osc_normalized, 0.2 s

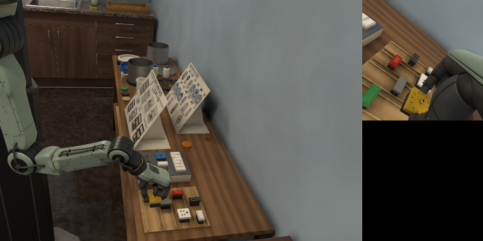R 376 391 104, 2 2 -100, 38 92 3, 23, tips 19 25 149, 20 83 150, 8 52 79, -13 50 71. Base. Camera 1085 -116 927, -67 55 -49, 58 81 12

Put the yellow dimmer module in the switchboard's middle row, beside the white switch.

[-0.202, 0.183, 0.056, 0.000, 0.000, 0.000, 0.86, 0.000, 0.000, 0.000, 0.000, 0.000, 0.000, 0.000, 0.008, -0.006, 0.000, 0.005, -0.009, 0.000, 0.000, 0.000]
